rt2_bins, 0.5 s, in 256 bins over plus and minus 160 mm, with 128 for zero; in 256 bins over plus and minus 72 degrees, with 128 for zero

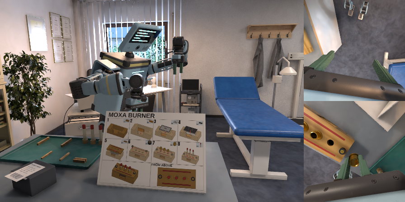R 414 -472 165, 0 0 -100, -37 -93 1, 25. L 428 60 373, 0 0 -100, 0 100 0, 110. Base. Camera 1009 -1420 512, -46 86 -21, 88 47 -1

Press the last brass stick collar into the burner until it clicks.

0 183 167 98 128 128 120 216 128 128 128 128 128 128 0 128 128 128
